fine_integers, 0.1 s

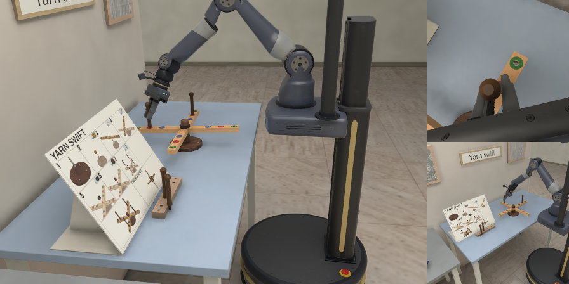R 635 182 125, 34 38 -86, 74 -67 0, 13. Base. Camera 19 1650 670, 21 -89 -39, -98 -22 -4
63468,18162,12522,-25873,-11514,-7151,1287,0,0,0

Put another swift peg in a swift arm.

63467,18144,11806,-25879,-11517,-7140,287,2,21,2
